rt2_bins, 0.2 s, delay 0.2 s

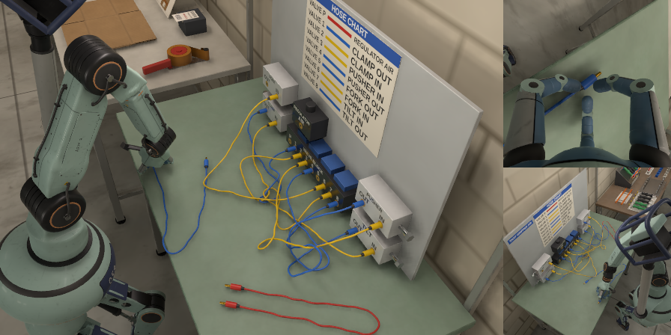R 133 345 21, -27 51 -81, 59 76 28, 22, tips 0 -19 132, 16 9 133, -16 10 132. Base. Camera 447 -811 1105, 1 72 -70, 100 -2 0

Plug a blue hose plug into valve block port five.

0 128 128 125 128 128 128 217 128 128 128 128 128 128 128 128 128 128 128 128
